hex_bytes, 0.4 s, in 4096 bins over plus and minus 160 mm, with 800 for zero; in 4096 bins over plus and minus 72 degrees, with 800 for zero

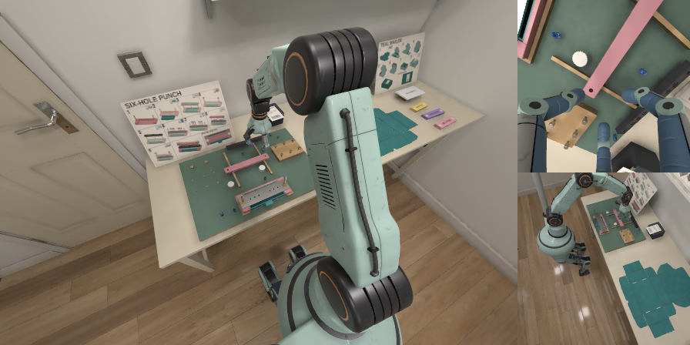R 3 567 542, 0 100 -1, -48 1 88, 55, tips 0 -36 146, 31 18 147, -31 18 146. Base. Head -26 56. Camera 1469, 0 83 56, 100 0 0

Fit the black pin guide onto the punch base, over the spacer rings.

85AC619A380380485E9BD800800800800800800800800800800800800800800
